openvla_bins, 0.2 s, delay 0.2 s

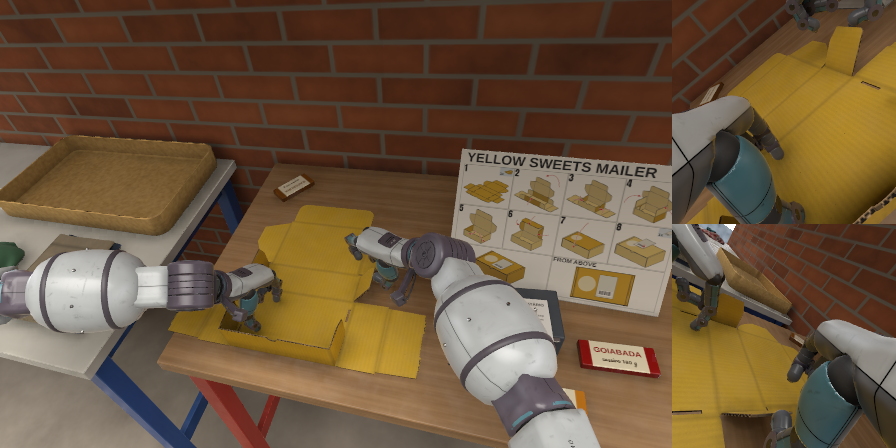R 73 99 990, -11 49 87, -64 -70 31, 24, tips 25 27 132, 25 91 135, 9 54 93. L -158 194 999, 13 71 70, -46 67 -59, 39, tips 22 -17 153, 21 -99 155, 9 -54 93. Base. Camera 835, -12 -71 -69

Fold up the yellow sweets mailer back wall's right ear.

115 125 130 128 128 128 54 128 128 128 128 128 128 128 128 128 128 128 128 128 128 128 97 128 128 128 128 128 128 128 128 128 128 128 128
